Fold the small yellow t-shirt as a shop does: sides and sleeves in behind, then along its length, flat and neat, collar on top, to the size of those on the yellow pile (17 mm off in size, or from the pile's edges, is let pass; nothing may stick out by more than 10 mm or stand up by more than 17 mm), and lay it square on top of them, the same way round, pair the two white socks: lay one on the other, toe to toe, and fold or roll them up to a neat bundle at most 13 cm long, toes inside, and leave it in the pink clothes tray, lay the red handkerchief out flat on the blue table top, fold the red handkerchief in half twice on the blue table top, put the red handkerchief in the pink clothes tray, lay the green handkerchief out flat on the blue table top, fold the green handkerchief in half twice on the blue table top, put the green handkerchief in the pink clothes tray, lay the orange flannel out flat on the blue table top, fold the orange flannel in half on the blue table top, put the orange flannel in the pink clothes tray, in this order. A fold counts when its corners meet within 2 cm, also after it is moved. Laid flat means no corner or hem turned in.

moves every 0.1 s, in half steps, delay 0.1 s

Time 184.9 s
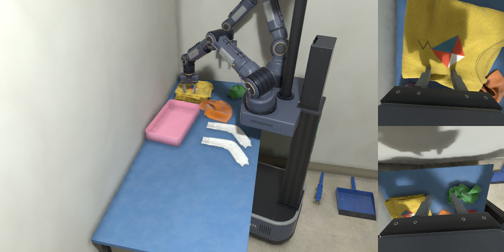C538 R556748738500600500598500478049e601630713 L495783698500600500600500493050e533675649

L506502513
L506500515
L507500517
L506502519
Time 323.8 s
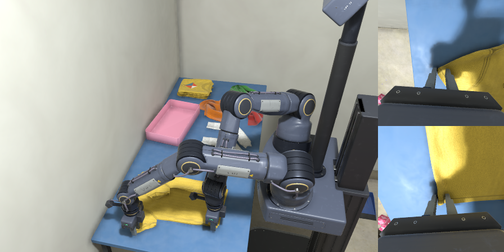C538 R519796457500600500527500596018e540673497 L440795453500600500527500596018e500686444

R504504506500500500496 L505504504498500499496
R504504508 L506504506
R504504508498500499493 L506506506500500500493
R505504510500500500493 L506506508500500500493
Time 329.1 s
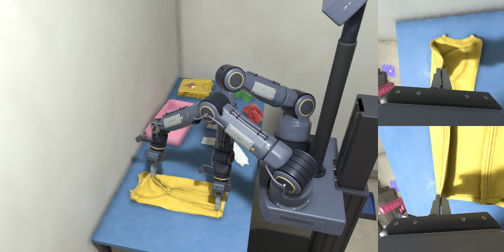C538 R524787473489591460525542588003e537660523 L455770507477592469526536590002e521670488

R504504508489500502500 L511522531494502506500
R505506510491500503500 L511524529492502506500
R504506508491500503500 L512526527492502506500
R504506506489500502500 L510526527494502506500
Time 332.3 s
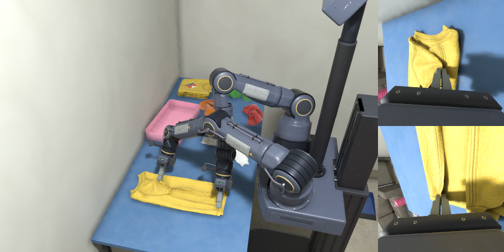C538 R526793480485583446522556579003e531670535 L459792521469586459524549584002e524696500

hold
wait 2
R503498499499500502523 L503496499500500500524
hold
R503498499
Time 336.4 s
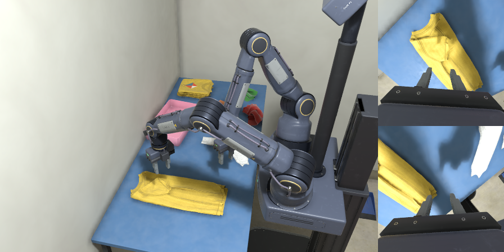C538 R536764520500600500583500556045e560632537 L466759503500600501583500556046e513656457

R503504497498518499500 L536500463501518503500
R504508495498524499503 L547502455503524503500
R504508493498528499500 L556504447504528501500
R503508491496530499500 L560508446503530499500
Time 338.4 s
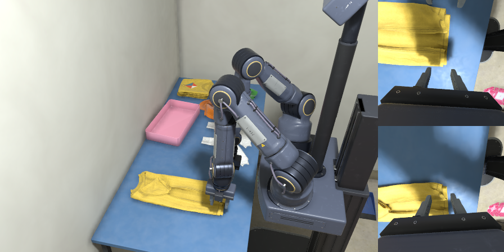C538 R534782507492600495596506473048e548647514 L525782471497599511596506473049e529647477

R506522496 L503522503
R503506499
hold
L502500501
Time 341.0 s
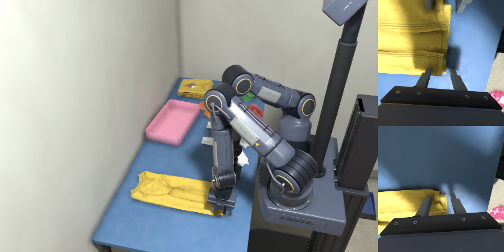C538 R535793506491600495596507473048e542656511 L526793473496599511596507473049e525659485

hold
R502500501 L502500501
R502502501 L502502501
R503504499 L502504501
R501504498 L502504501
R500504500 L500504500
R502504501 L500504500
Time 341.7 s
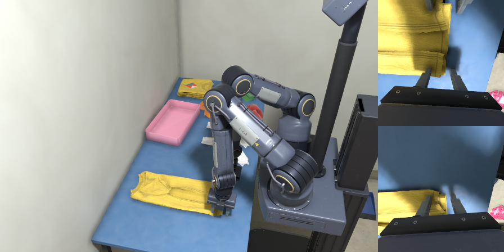C538 R535794506491600495596507473048e542657511 L526794473496599511596507473049e525660486

R502504501 L502504501
hold
R501502498 L502504501
R501504498 L502504501
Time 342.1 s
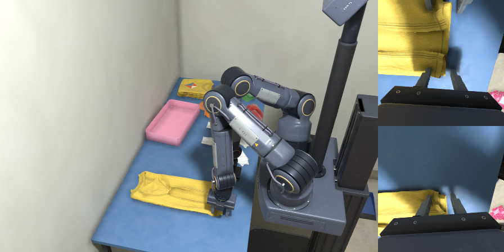C538 R535795506491600495596507473048e541658511 L526795473496599511596507473049e525661486

R502504501 L502504501
R502504501
hold
hold
R500502500500500500497 L500504500500500500496
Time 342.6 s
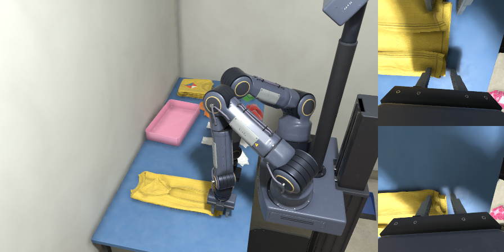C538 R535795506491600495596507473048e541659511 L526795473496599510596507473049e524661486

hold
R497502501499500502494 L497504501501500503492
R496502501 L497502501
R495502503 L496502501501500503489
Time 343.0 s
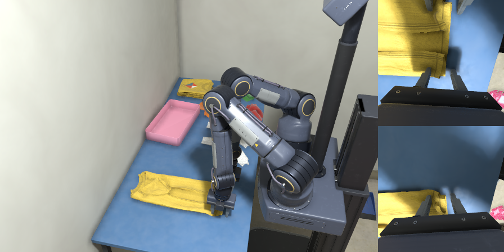C538 R534795506491599495596508473043e541659511 L526795473496599510596507473049e524661486

R497502501500500500496 L493502502
R496502501500500500493 L493502502500500500496
R497502501 L496502501
R497502501500500500497 L497502501499500502497
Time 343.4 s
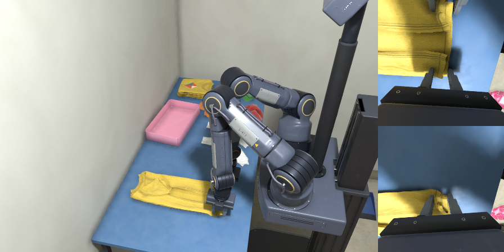C538 R533795507491599495596508473034e541659511 L525795473496599511596506473034e523661484

R497504501 L497502501
R497504501500500500496 L497502501500500500496
R497502501
R497502501501500498497 L497504501500500500497
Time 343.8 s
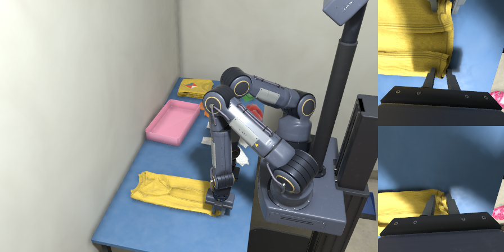C538 R532795507490599495596508474027e541659512 L524795473496599511596507473027e524661484

L497504501
R499504502500500500497 L497502501500500500497
R497504503 L496502501
R497502503500500500496 L498504499500500500496
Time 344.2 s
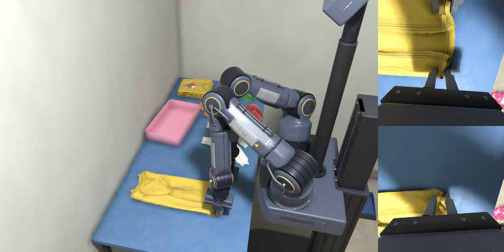C538 R532795507490599495596508474021e540659512 L523795474495599511596507473021e523661484

L497504501
R499504502501500498497 L498502499498498499496
R497504501 L497502501
R497502503500500500493 L497504501501500498493
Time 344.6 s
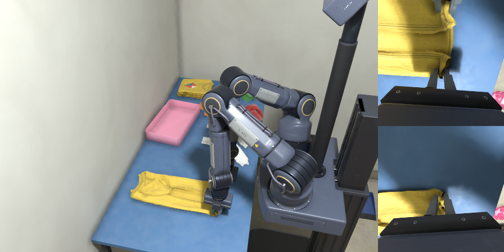C538 R531795507491599495596507474015e540659512 L522795474495599510596508474014e523660484

R494504504500502500493 L496504501501500498493
R495504503 L496504501
R497502501500500500500 L497502501
R499504502500500500495
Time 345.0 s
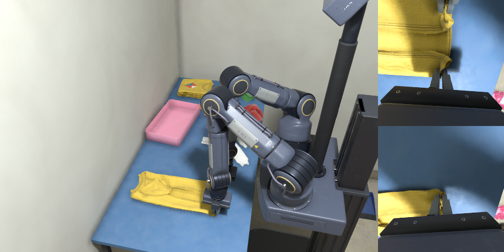C538 R530795507491599495596507473006e540659513 L521795474496599511596507474006e522660481

hold
hold
R499494504 L496494501
R494484504501500498500 L491484501
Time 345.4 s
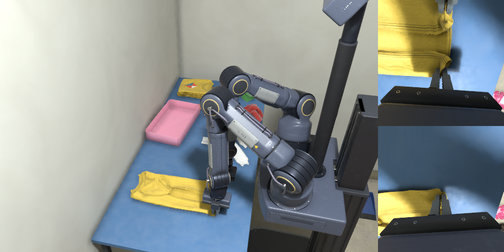C538 R530795507491599495596508473004e540658514 L521795474496599511596507474005e522659480

R487470506 L484470505498502499500
R482458509499498496500 L479458506499502497500
R476450509497498495500 L470452507499500496500
R470450509498500493500 L466452507498500493500
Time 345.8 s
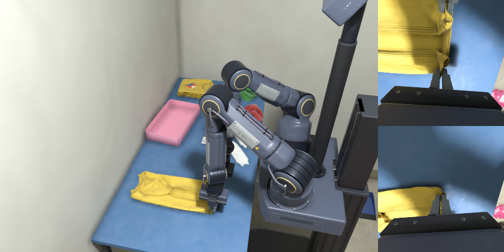C538 R526788509493600495596505474004e543651519 L517788475497599510596505473005e519651463

R463452509498500493500 L461452510498500493500
R461452510499500491500 L461450510498500493500
R460454512499500491500 L462452513497500491500
R460458512497500491500 L462456513497500491500
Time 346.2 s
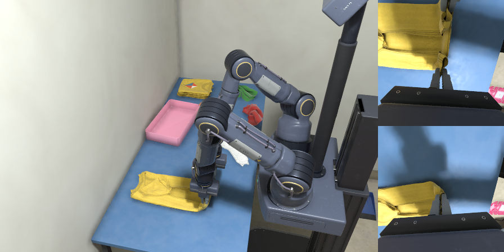C538 R518778511499600493596499473004e546646526 L509778477503600508596500473005e516649439

R459460514498500489500 L460460512498500489500
R458460513498500489500 L459462514498500489500
R458464511498500489500 L459464514498500489500
R463470511497500491500 L463470511497500491500
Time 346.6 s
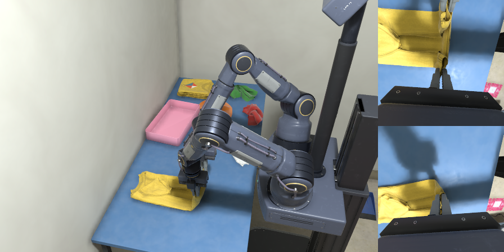C538 R509769514507599491596491473004e546645532 L499769480511599506596491473005e515650432

R472476509497500491500e488512523 L470476509497500491500
R478482508 L480482508
R490492505499500497500 L492492506
L500498500500500500500
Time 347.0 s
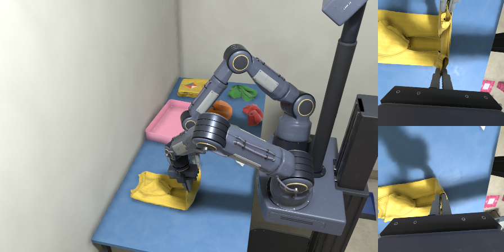C538 R503765515512599490595485474004e544647535 L493765482516599505595486473005e514652432

hold
L502498501
hold
hold
B504500500
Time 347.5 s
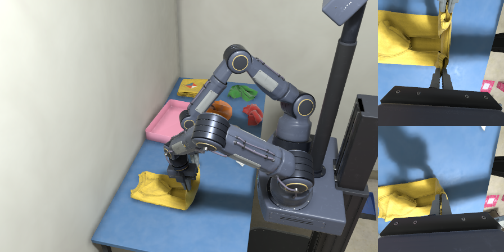C538 R503765515512599489595485474004e544647535 L493765482516599505595486473005e514652432

B515500500
B529500500
B542500500
B550500500
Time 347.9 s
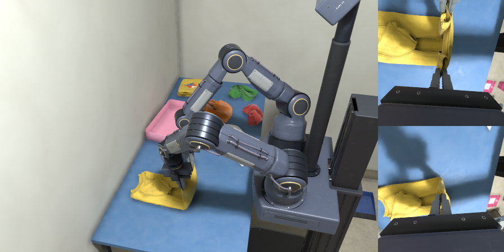C538 R492765518512599490595485474004e534647538 L483765485516599505595486473005e503652435

B553500500
B549500500
B539500500
L507496498 B527500500
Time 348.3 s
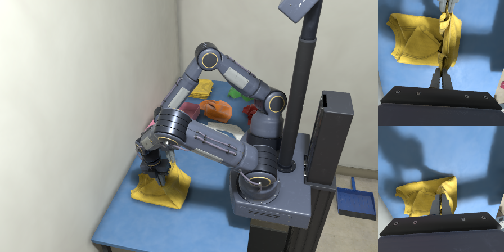C538 R472765524513599489595485474004e514647543 L463765490516599505595485473005e484652440

B511500500
hold
hold
hold
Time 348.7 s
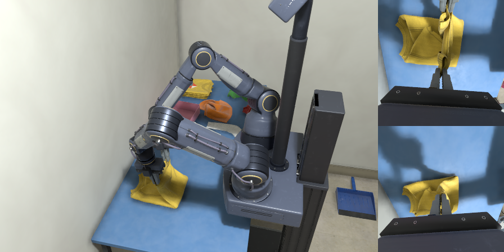C538 R470765524512599490595486474004e512646544 L461764491516599505595486473005e481652441

hold
hold
hold
hold
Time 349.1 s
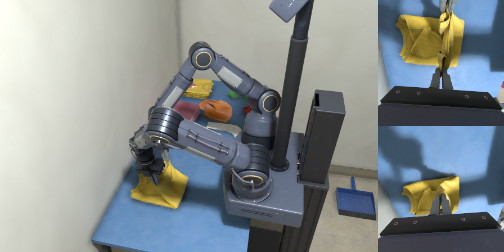C538 R470765525512599489595485474004e511647544 L460765491516599505595486473005e481652441

hold
hold
R495504503499500497500 L495504503499500497500
R488508504498500493500 L488508504498500493500
R481516506498500489500 L481516506498500489500
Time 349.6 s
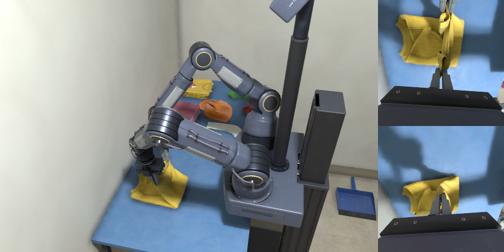C538 R469766525514598489595484474004e510649545 L460766491517598504595484473005e480654442

R475522506496500486500 L475522506496500486500
R470526509495500484500 L470526509495500484500
R470528509495500484500 L469528511495500484500
R470530509495500484500 L469530511495500484500
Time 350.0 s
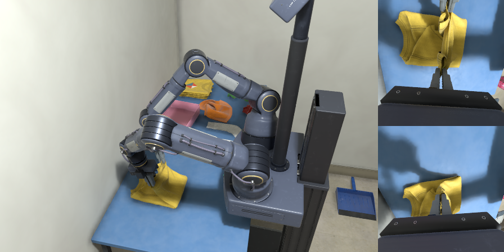C538 R462771527526596486592472474004e502660546 L452771493530595501592472474005e473665446

R470530509495500484500 L472532509495500484500
R470532509495500484500 L472532509495500484500
R472534507495500484500 L472534509495500484500
R474538508496500482500 L474536508495500484500
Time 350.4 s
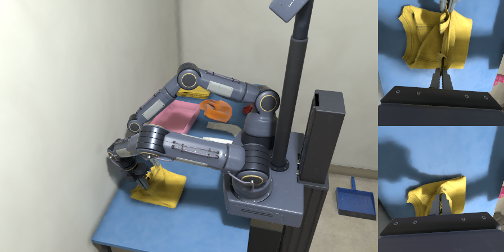C538 R456777528536592483589461475004e496677547 L447777495540592498589461475005e468680452

R478538508495500484500 L477538507497500484500
R481536506496500488500 L482536504498500487500
R502500501500500500500 L500500500500500500500
hold
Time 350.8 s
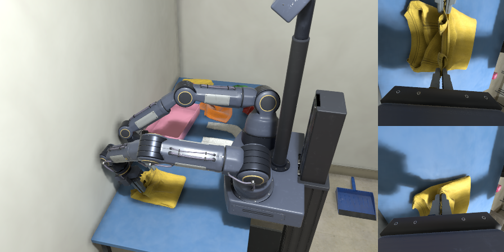C538 R452784529544588481585452477004e493691547 L444782496547588496585454476005e467688456

R504492501501500503500
hold
R503494499500500500500
L502500501
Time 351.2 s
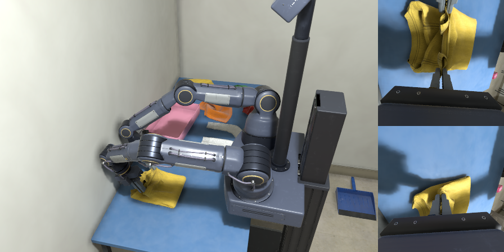C538 R453783529543588481585454477004e493689547 L444782496547588496585454475005e467688456

L507500498
L514498496
R504498501 L520496496
L516496497
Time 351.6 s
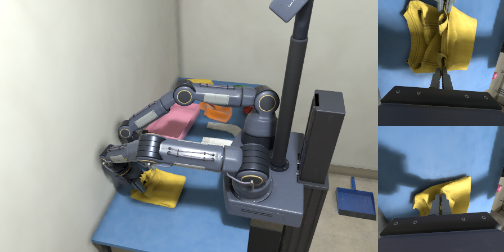C538 R452783529544588481585453476004e493689547 L445783496547588496585454476005e467686455

hold
hold
hold
hold
R504498499501500503500 L500498500501500504500
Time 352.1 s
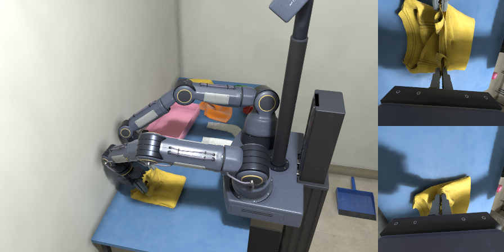C538 R452783529543588481585453477004e493689547 L446782495547588496585454476005e467685455

R507498498502500507500 L498500499502500507500
R507500498504500514500 L496500501502500511500
R504500501504500518500 L491502501505498516500
R499504502506500519500 L487506502506498521500
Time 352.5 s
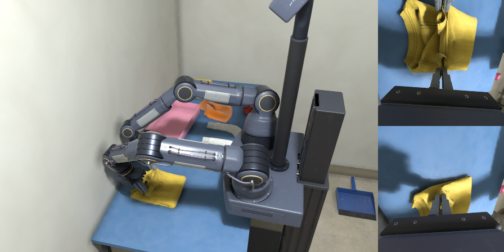C538 R453783529535592483589461475004e495681547 L445783495540592499589461475005e468682453

R493508502506500519500 L484512503504500520500
R488520504504500518500 L483520507505500516500
R484526505503500516500 L483528507504500514500
R488526504503500509500 L489526502503500509500
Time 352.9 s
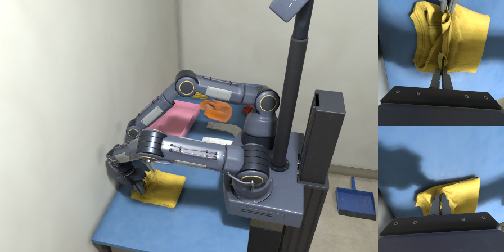C538 R451786530524596486593473474004e495678546 L441786496529596502593473474005e468681452

R493516502502500507500 L495516503502500507500
R499508502 L500506500
hold
hold
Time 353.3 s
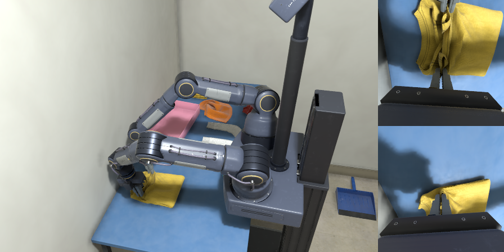C538 R449790530521597487594477474004e495679545 L440790496525597503594477474005e468682452

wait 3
R502498501
L500498500
hold
L502498501
hold
hold
R502498501
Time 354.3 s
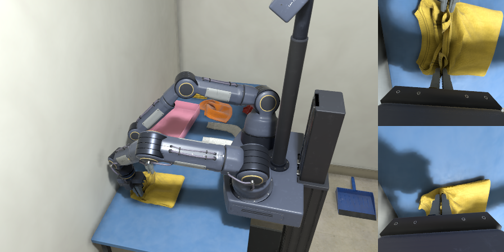C538 R449790530521597487594477474004e495679545 L440790496525597503594476474005e467682452

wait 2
R502494501 L502494501
R504486501 L504486499
R506476500 L506476500
R507468498 L506468500
R505464497 L506462500
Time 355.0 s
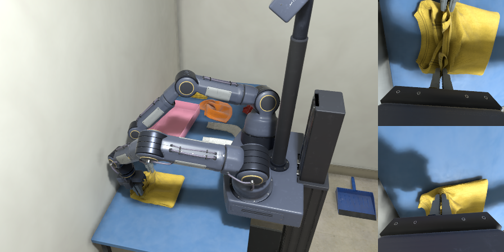C538 R450786530521597487594477474004e496676546 L440786496525597503594477474005e468679451

R504458499 L504458499
R504454501 L503454499
R499450502 L500452500
R499464502 L497464501
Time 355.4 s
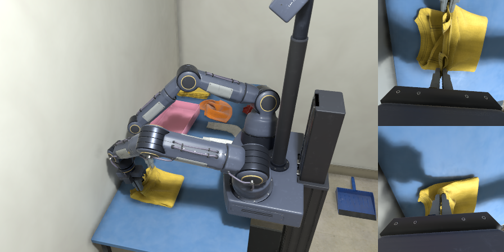C538 R450778530521597487594477474004e498669546 L441777496525597503594477474005e470672450

R497486503 L497484503
R492512504501500503500 L492512504499500502500
R488532504501500504500 L488534504501500504500
R486542504501500504500 L488544504501500504500
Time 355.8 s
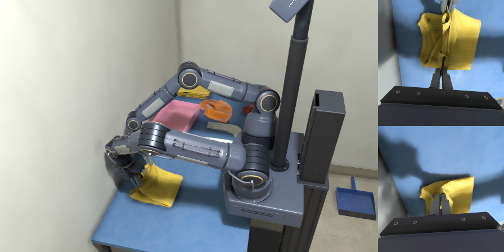C538 R448778530520597488594478474004e498671546 L439778497524597503594478474005e470674451

R488544504501500504500 L491544503501500504500
R492540504501500504500 L491538501
R497536503501500504500 L494534500501500503500
R497528501 L497528501501500503500
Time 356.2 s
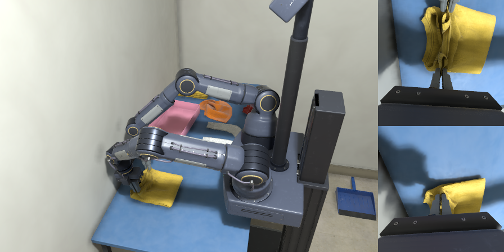C538 R446786531517598488594480474004e495678545 L436785497522598503594480474005e468680453

R499520502501500503500 L499520502501500503500
R500510500 L502510501
hold
L502498501499500502500
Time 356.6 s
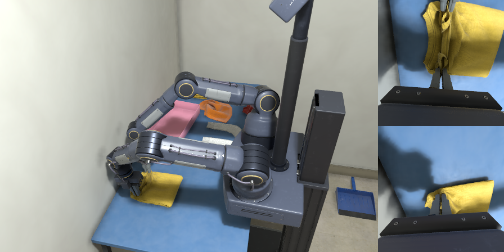C538 R445790531516598489595481474004e495680545 L436790497521598504595481474005e468682453

hold
R502498501 L502498501
hold
hold
hold
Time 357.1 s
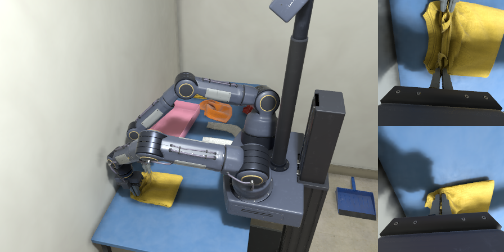C538 R445790531516598489595481474004e495680545 L436789497520598504595481474005e468682453

R495498503501500503517 L495498503501500503515
R488496504502500507530 L488496504503500505528
R484496505501500509500 L484496505501500509500
R484494505501500509540 L484494505501500509537
R485494506501500509529 L485494506503500509500
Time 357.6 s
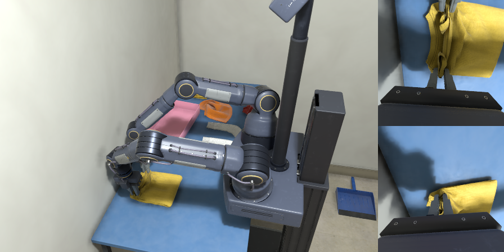C538 R442789532512599490595486474023e495680545 L433789498516599505595486474029e468681453

R488492504502500507526 L488492504504500508520
R491488503502500507500 L491488503502500507500
R492486504502500507500 L493486502500500506500
R497490503 L497490501
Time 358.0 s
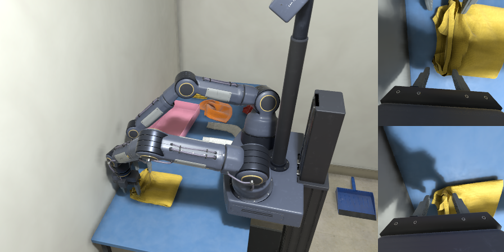C538 R439787533506599491596492474056e496677545 L430787499510599506596492473056e468679453

L499496502
hold
hold
hold
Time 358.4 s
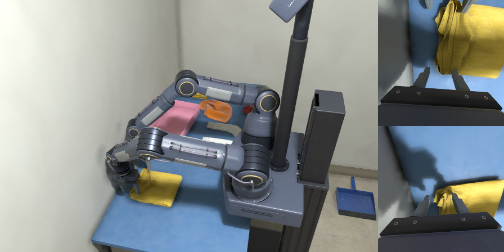C538 R439787533506599491596492474056e496677544 L430787499510599506596492473056e468679453

hold
hold
R504508499 L504508499
R504518499 L505518497
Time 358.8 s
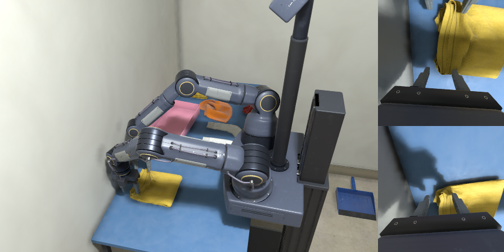C538 R439787533506599491596492474056e496677544 L430787499510599506596492473056e468679453

R506524500501500498500 L508522496501500498500
R506520500 L507520498
R507512498 L504512499
L503504499
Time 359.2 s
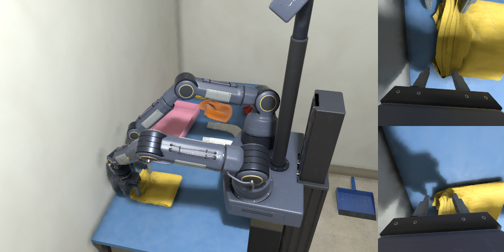C538 R440792533507599492596491474056e495681544 L431791499511599507596491473056e467682453

hold
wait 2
R502500501 L502500501
R502502501 L502502501
R502504501 L504504501
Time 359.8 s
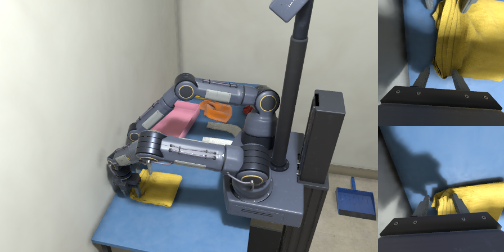C538 R440792533507599492596491474056e495681544 L431792499511599507596491473056e467683453

R502506501 L504506501
R502506501 L504506501
R503504499 L502504501
R503504499 L502504501
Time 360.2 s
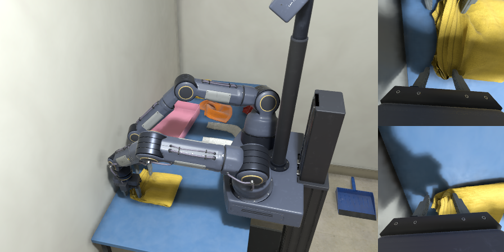C538 R440793533507599491596491474056e494682544 L431793499511599507596491473056e467684454

R503506499 L502506501
R502506501 L502506501
R502504501 L502504501
R504504499 L504504501
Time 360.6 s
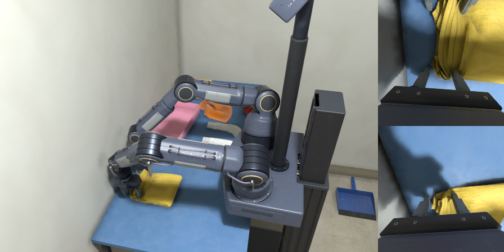C538 R440795532507599492596491474056e494683544 L431795499511599507596491473056e467685454

hold
hold
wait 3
R503502499500500500496 L504504499500500500496
R504504499498500499500
